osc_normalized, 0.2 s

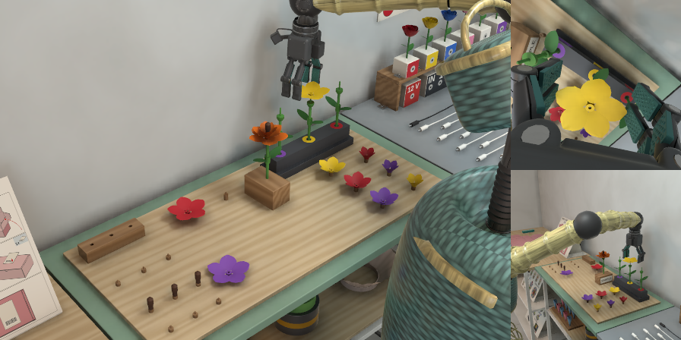R 792 -359 216, 0 5 -100, 26 -96 -5, 90. Base. Camera -335 905 1126, 59 -58 -57, -70 -72 0

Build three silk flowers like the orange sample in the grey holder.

[-0.001, -0.001, -0.061, 0.000, 0.000, 0.000, -0.51, 0.000, 0.000, 0.000]
